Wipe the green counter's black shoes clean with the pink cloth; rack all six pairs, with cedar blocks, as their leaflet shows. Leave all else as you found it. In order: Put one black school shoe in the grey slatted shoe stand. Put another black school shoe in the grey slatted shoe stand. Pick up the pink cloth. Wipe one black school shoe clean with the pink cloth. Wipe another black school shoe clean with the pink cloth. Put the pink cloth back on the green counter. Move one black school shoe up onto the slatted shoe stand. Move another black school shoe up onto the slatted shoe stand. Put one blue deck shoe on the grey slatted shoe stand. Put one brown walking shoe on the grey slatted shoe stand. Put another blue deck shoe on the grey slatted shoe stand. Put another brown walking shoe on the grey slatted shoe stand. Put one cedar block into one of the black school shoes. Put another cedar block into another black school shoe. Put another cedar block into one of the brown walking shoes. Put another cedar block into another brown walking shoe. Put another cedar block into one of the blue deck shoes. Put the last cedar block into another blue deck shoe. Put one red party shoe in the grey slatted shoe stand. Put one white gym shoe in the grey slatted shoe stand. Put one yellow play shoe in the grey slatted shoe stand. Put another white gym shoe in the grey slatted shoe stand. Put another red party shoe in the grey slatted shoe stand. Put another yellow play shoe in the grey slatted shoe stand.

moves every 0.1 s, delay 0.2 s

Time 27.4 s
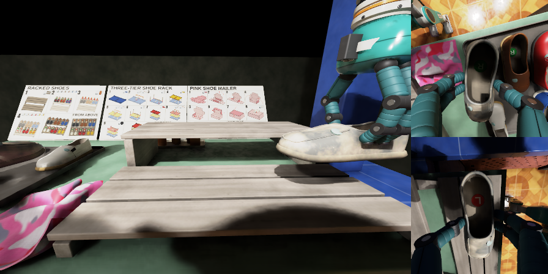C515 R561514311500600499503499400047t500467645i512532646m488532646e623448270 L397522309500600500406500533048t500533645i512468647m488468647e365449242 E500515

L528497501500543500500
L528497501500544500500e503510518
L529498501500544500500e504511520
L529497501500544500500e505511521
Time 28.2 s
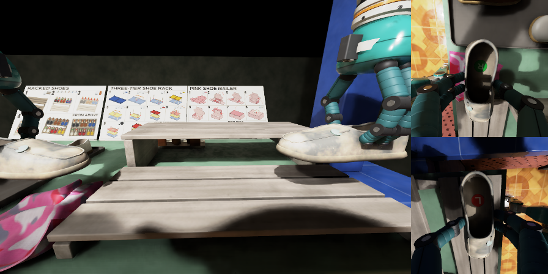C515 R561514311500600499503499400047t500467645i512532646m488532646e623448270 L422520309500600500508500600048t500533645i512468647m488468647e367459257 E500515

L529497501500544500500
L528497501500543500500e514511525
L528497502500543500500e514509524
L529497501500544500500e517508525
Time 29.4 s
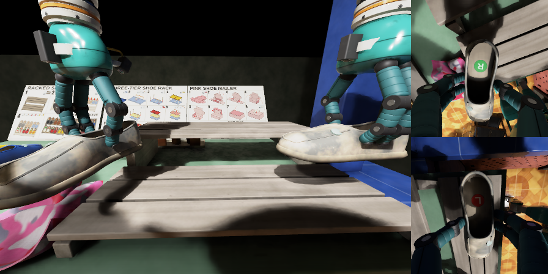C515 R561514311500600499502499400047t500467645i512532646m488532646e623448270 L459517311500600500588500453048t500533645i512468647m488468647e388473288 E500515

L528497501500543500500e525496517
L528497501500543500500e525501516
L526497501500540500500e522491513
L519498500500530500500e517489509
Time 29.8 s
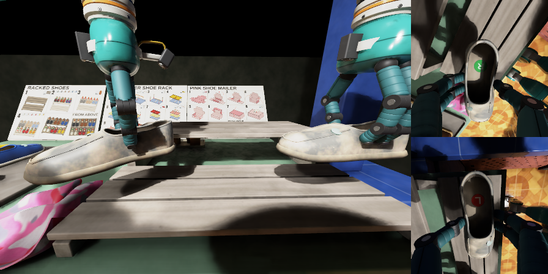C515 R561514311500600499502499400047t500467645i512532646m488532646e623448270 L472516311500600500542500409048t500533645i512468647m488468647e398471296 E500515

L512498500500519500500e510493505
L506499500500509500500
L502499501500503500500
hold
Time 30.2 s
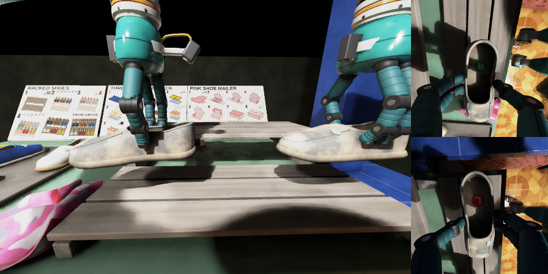C515 R561514311500600499502499400047t500467645i512532646m488532646e623448270 L479515311500600500503500400048t500533645i512468647m488468647e405468300 E500515

hold
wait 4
R501499500
hold
hold
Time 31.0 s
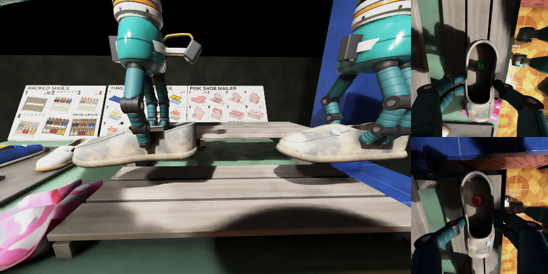C515 R561514311500600499503499400047t500467645i512532646m488532646e623448270 L479515311500600500502500400048t500533645i512468647m488468647e406468300 E500515

hold
R500507499 L504505500497502501500
R501516497500500499500 L507513500494503502500
R501527498 L506525500495502502500
R500532499499500499500 L503534500
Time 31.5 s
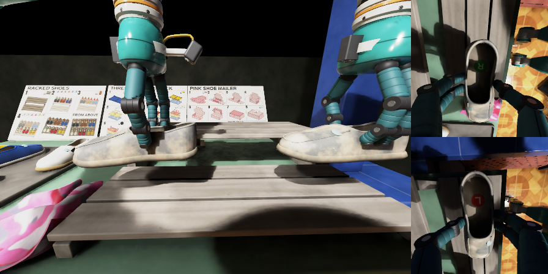C515 R561515311500600499502499400047t500467645i512532646m488532646e624448270 L480516311500600498501498400048t500533645i512468647m488468647e407469301 E500515

R500528499 L501531500
R500521500 L500523500
R500516500 L500517500
R500513500t500519495i500484496m500485497 L500514500t500480494i500516496m500516496
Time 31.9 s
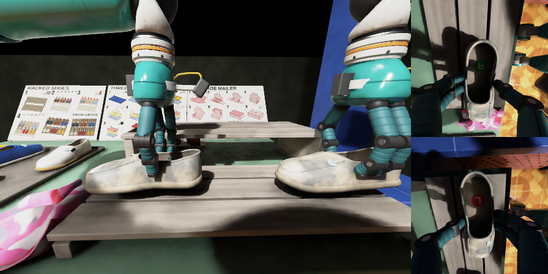C515 R561527310502600498502498400047t500467645i512532646m488532646e623453273 L481529311498600494500494400048t500533645i512468647m488468647e409476301 E500515

R500507500t500507499i500495499m500495499 L500508500t500493499i500505499m500506499
Rt500499500i500501500m500501500 Lt500501500i500499500m500499500
R500499500t500498500i500502500m500502500 L500502500t500501500i500497500m500497500
Rt500497500i500503500m500503500 Lt500502499i500496500m500496500
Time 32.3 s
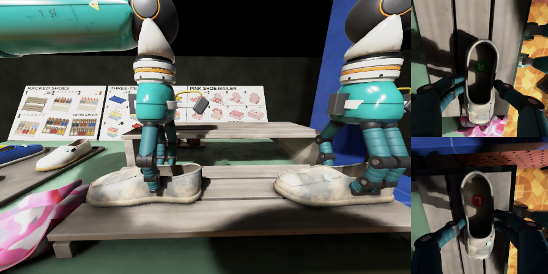C515 R561533310501600498502498400048t500467645i512532646m488532646e623456274 L481534311498600494499494400049t500534646i512469646m488468646e409479301 E500515

Rt500496500i500504500m500504500 Lt500503499i500495500m500496500
Ri500504500 Lt500503500
hold
hold
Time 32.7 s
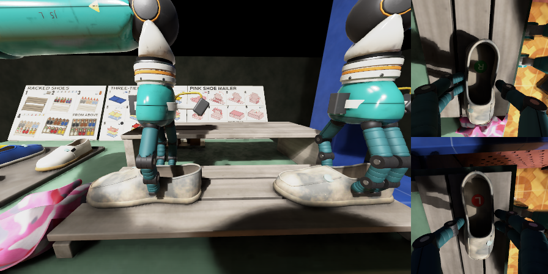C515 R561533310501600498502498400055t500463645i512535646m488535646e623455274 L481534311498600494499494400056t500537645i512465646m488464646e409479301 E500515

Rm500501500
Lt500499500
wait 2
R500491500500500501500 L500491500
R501481500500500503500t500496500i500504500m500504500 L499481500
R505473500500500510500t500494500i500506500m500506500 L496469499500497500500
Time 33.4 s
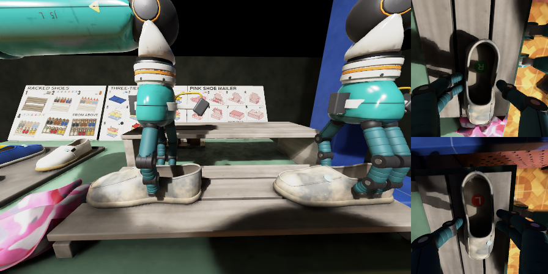C515 R561533310501600498502498400059t500461645i512538646m488538646e623455274 L481534311498600494499494400059t500539645i512462646m488463646e409479301 E500515

R510472500500500518500 L491464498500492500500t500496500i500504500m500504500
R515479501499500529500 L481472497501483501500i500503500m500503500
R518489502499500538500 L471487496501474501500t500488498i500509499m500509499
R520495504499501541500 L461498495501466501500t500497500i500502500m500502500
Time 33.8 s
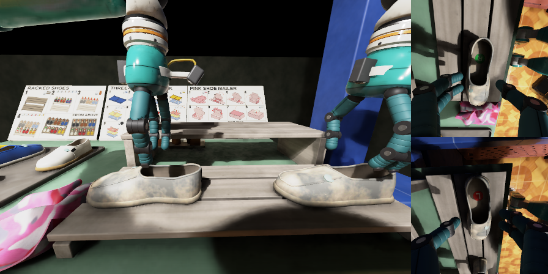C515 R564521310481598498503499400070t500456645i512543646m488543646e628452264 L479521311499600495508495400056t500537645i512464646m488464646e407473301 E500515

R519498505500501537500 L456504494501461501500t500490498i500508499m500508499
R513503504501501526500 L454507493502460501500t500504501i500499501m500498501e458491467
R507506502501501516500 L453507494502459501500e461489464
R502505500 L453506494501459501500e463490461
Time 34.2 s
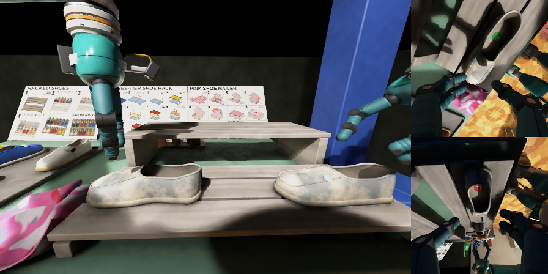C515 R571519312433574498503499400071t500455645i512543646m488543646e635452246 L461520309500600496557497418041t500528644i512470646m488471646e393470292 E500515

R501502500500500502500 L454506493501460500500i500498500e468488459
L456506494502461500500e473485459
L459506494501464500500
L469504496501473500500
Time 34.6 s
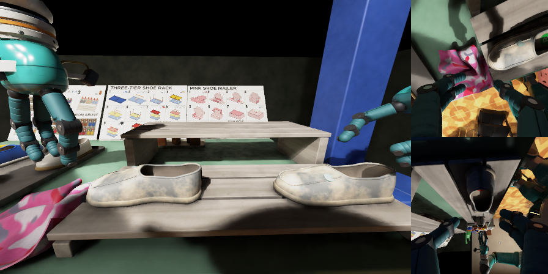C515 R572520312426567499502500400071t500455645i512543646m488543646e636453246 L441523306500600499594499466049t500534646i512468647m488467647e376464275 E500515

L481502497501483500500
L492501499500492500500
hold
hold
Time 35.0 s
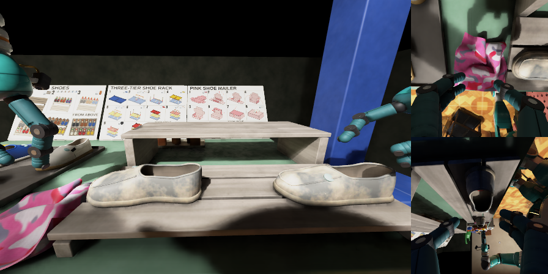C515 R572520312426567498502500400071t500455645i512543646m488543646e636454246 L430524305501600500600499501050t500534646i512467647m488467647e369459262 E500515

L500500500
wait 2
R502509498 L501510502
R504518497 L502521504
R504524497500501500500 L503531505
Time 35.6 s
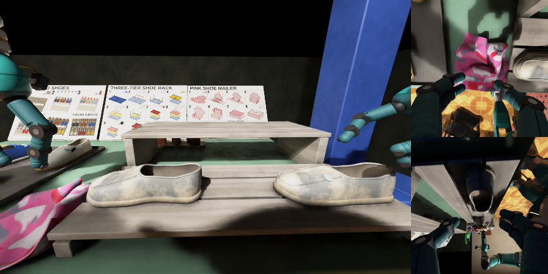C515 R572520312426567498502500400071t500455645i512543646m488543646e636454246 L429524305501600500600499501050t500534646i512467647m488467647e369459261 E500515

R503526498 L503537506
R502524499e499505507 L502535504
R501520500e498504509 L501528502
R500511500 L501523501
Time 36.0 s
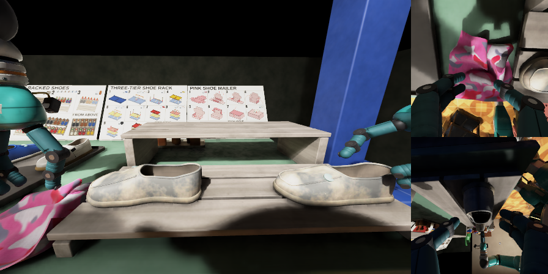C515 R573530311426567499502500400071t500455645i512543646m488543646e636456247 L431537307500600500600500501050t500534646i512467647m488467647e370466265 E500515

L500519500
R500500500 L500510500
L500503500
hold
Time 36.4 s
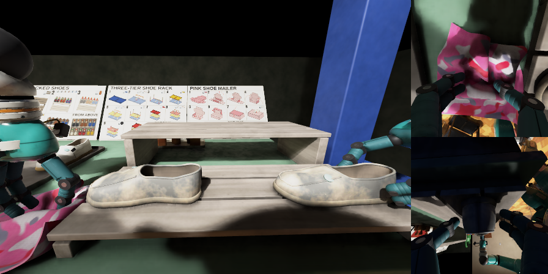C515 R573536310426567499502500400071t500455645i512543646m488543646e636457249 L431548307500600500600500501050t500534646i512467647m488467647e370471267 E500515

Rt500505500i500496500m500495500 Lt500496500i500504500m500505500
Ri500495500 Lt500495500i500505500
Rt500505500i500495500m500495500 Lt500495500i500505500m500506500
Rt500505500i500495500m500495500 Lt500495500i500505500m500506500
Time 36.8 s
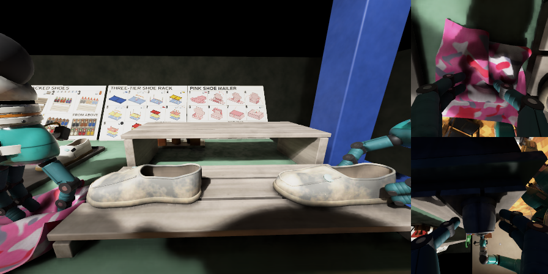C515 R573536311426567499502500400067t500458645i512542646m488541646e636457249 L431548307500600500600500501047t500532646i512469647m488469647e370472267 E500515

Rt500505500i500495500m500495500 Lt500495500i500505500m500506500
Rt500505500i500495500m500495500 Lt500495500i500505500m500506500
Rt500505500i500495500m500495500 Lt500495500i500505500m500506500
Rt500505500i500495500m500495500 Lt500495500i500505500m500506500
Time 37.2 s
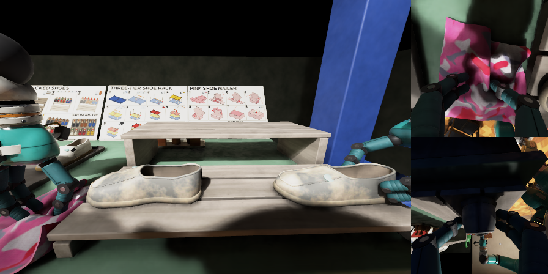C515 R573536311426567499502500400055t500464645i512536646m488536646e636457249 L431548307500600500600500501034t500526646i512474647m488475647e370472267 E500515

Rt500499500i500501500m500495500 Lt500495500i500505500m500506500
Rt500508498i500494499m500494499 Lt500495500i500505500m500506500
Rt500519495i500486497m500488497 Lt500495500i500505500m500506500
Rt500527492i500480496m500482496 Lt500495500i500505500m500506500
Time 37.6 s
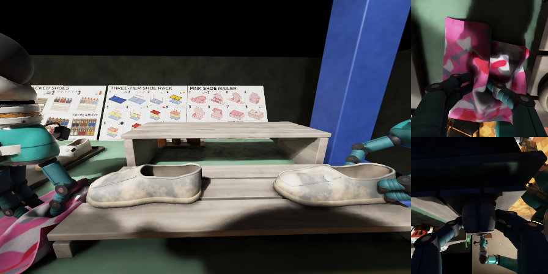C515 R573536311426567499502500400051t500465645i512534647m488532646e636457249 L431548307500600500600500501022t500520646i512480647m488482647e370472267 E500515

Rm500482496 Lt500495500i500505500m500506500
Rt500525492i500479495m500480495 Lt500495500i500505500m500506500
Lt500495500i500505500m500506500
Lt500495500i500505500m500506500
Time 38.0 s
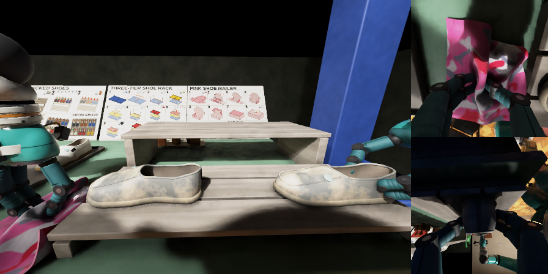C515 R573536311426567499502500400047t500468645i512533646m488532646e636457249 L431548307500600500600500501010t500514646i512486647m488489647e370471267 E500515

Lt500495500i500505500m500506500
Lt500495500i500505500m500506500
Lt500494500i500506500m500506500
Lt500493499i500506500m500503499
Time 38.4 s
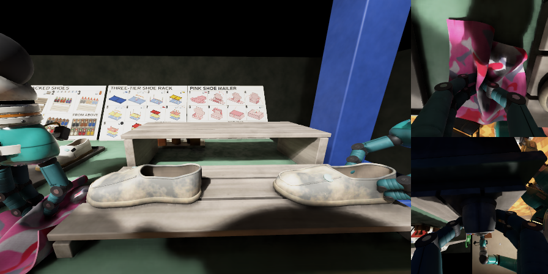C515 R573536311426567499502500400047t500468645i512533646m488532646e636457249 L431548307500600500600500501000t500509646i512491647m488494647e370472267 E500515

Lt500498498i500507499
Lt500491496i500506497m500509496
Lt500482491i500513493m500516493
Lt500474486i500518490m500522489
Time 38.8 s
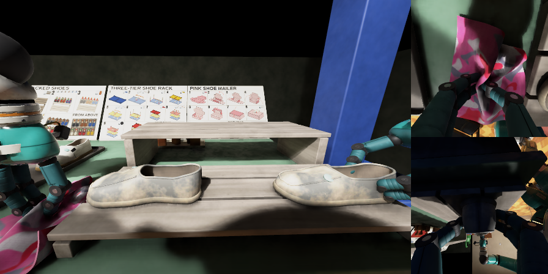C515 R573536311426567499502500400047t500468645i512533646m488532646e636457249 L431548307500600500600500501000t500509647i512494648m488495648e370471267 E500515

Lt500472484i500520489m500523488
hold
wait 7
L500492500
L500481500
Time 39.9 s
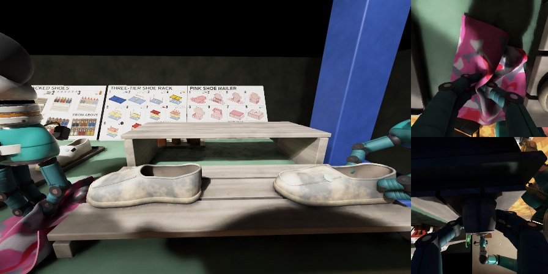C515 R573536311426567499502500400047t500468645i512533646m488532646e636457249 L431548307501600500600499501000t500507646i512495647m488496648e370471267 E500515

L500465500
L500451500
L500442500e499474495
L501441499e501475495
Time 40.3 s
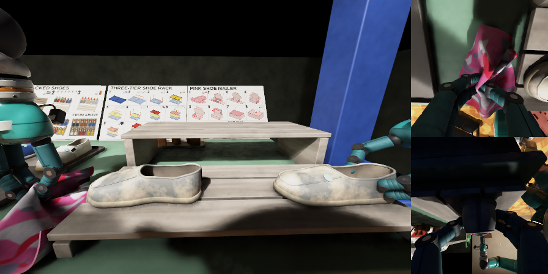C515 R573535311426567499502500400047t500468645i512533646m488532646e636457249 L431537307500600500600500501000t500507646i512495647m488496648e370468266 E500515

L508448500500500499500e503482501
L517458500500500497500
L533473502500500494500
L547487503499500491500
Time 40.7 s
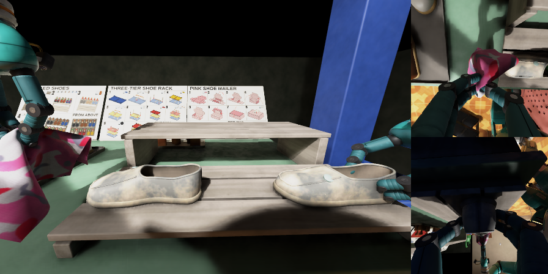C515 R573536311426567499502500400047t500468645i512533646m488532646e636457250 L433513307502600501600498501000t500507646i512495647m488496648e370458264 E500515

L556495504499500490500
L560497504500500489500
L561498503501500489500e527510534
L561499503501500488500e529508531
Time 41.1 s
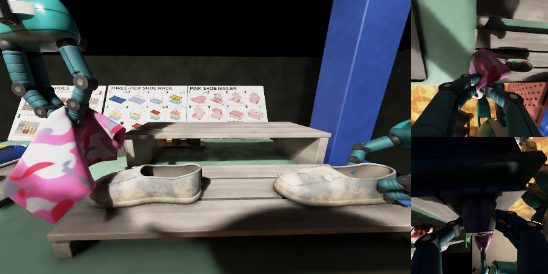C515 R573536311426567499502500400047t500468645i512533646m488532646e636457249 L454508308514599500599486501000t500507646i512495647m488496648e377460275 E500515

L561499503500500488500
L560498503500500488500
L561498503501500488500
L560499503501500488500
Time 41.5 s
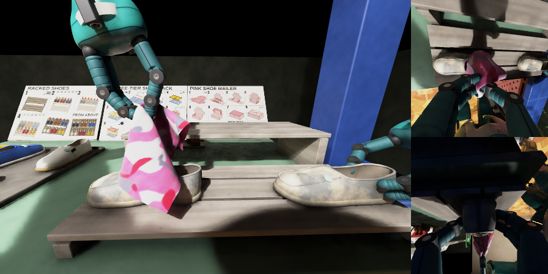C515 R573536311426567499502500400047t500468645i512533646m488532646e636457249 L481507309531595500595469501000t500507646i512495647m488496648e390465290 E500515

L557501503500500489500
L551503503500500490500
L535506502501499493500e522508510
L518510501501499496500e509506504
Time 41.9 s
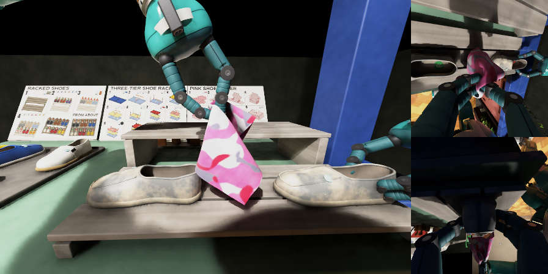C515 R573536311426567499502500400047t500468645i512533646m488532646e636457249 L507507310545589500589455501000t500507646i512495647m488496648e406470300 E500515

L506507501
hold
hold
hold
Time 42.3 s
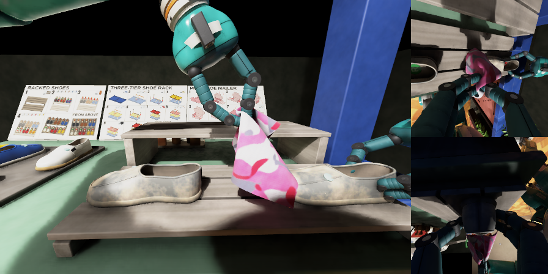C515 R573535311426567499502500400047t500468645i512533646m488532646e636457249 L515509310550587501587450501000t500507646i512495647m488496648e413473303 E500515

hold
hold
hold
hold
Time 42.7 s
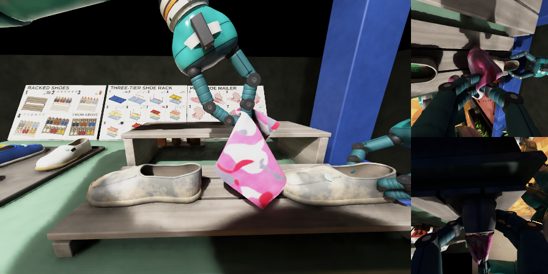C515 R573535311426567499502500400047t500468645i512533646m488532646e636457249 L515509310550587501587450501000t500507646i512495647m488496648e413473303 E500515

hold
hold
hold
hold
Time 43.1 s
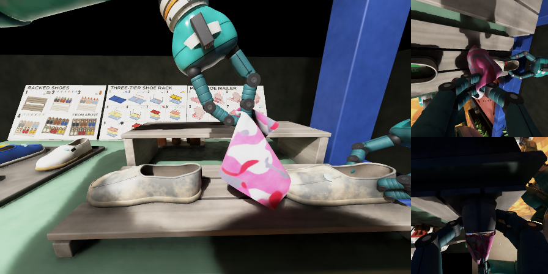C515 R573535311426567499502500400047t500468645i512533646m488532646e636457249 L515509310550587501587450501000t500507646i512495647m488496648e412473303 E500515

hold
hold
L504508500
L509518499
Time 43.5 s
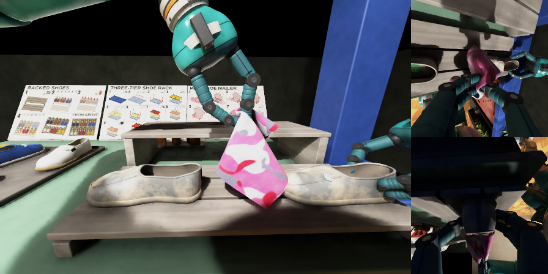C515 R573535311426567499502500400047t500468645i512533646m488532646e636457249 L515509310550587501587450501000t500507646i512495647m488496648e412473303 E500515

L517530497500499500500
L523537497500498500500
L530535498
L535526500
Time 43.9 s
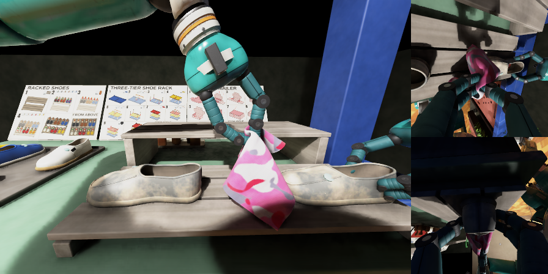C515 R573535311426567499502500400047t500468645i512533646m488532646e636457249 L520519310550587501587450502000t500507646i512495647m488496648e416477304 E500515

L539517501
L540510501
L539502501
L537497501
